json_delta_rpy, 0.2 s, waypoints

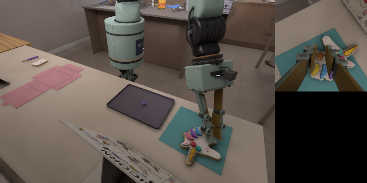R 743 -557 59, 38 -33 -86, -66 -75 0, 23. Camera 677 -951 486, -40 67 -62, 86 51 0

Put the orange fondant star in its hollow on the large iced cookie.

{"arm": {"position": {"x": -0.3, "y": 0.3, "z": -12.1}, "rotation": {"roll": -0.1, "pitch": -0.1, "yaw": 0.0}, "grip": 0.10}}
